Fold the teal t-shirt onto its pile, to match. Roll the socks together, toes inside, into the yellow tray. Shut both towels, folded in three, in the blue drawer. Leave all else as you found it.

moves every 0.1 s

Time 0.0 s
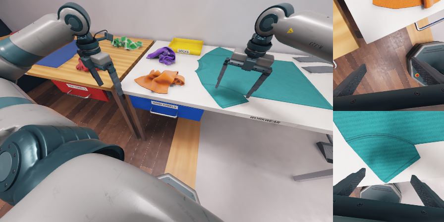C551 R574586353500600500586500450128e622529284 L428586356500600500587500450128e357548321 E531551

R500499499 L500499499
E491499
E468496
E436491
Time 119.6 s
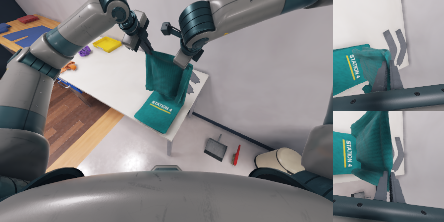C557 R518578370506578563556445562007e596502328 L475579394524582552543443570008e386556330 E500557

hold
hold
hold
hold
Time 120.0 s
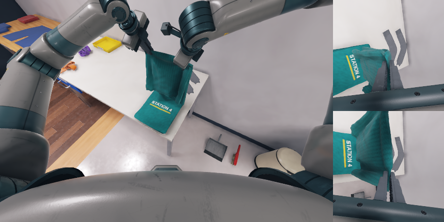C557 R518578370506578563556445562007e595502328 L475578394524582552543443570008e386556330 E500557

hold
hold
hold
hold
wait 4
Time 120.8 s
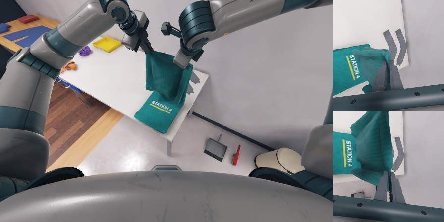C557 R518578370506578563556445562007e595502328 L475579394524582552543443570008e386556330 E500557

R505499509 L505499509
R510499521 L510499520
R518499536 L518499536501500499500
R523500547501500500500 L523499546
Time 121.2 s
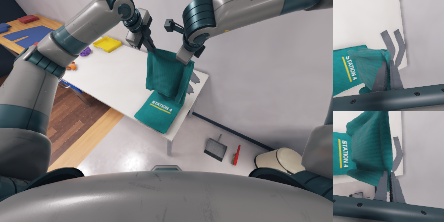C557 R522578378507578563556445562007e598504328 L479579402525581552543442570008e391556333 E500557

R525500551 L525499551
R524499550502500499500 L523499550
R522499546 L521499546502500499500e535494513
R519499541502501499500 L518499541503500499500
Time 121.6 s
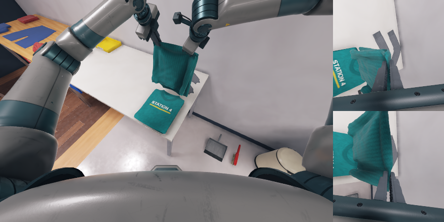C557 R529579394507577563556444562007e603508326 L486579418525581552543442569008e402555337 E500557

R517499536 L516499536
R514499532502500499500 L514499532
R512500527502500499500 L512500528502499499500
R510501523 L510501523502499499500
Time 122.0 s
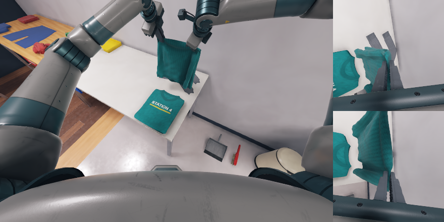C557 R534579405508576564556443560007e604511327 L491580429526580554542441568008e411554340 E500557

R508502517 L508501517
R506502512501500499500 L505502512502500499500
R503504507501500499500 L503504507502500499500
R501508502 L501509503
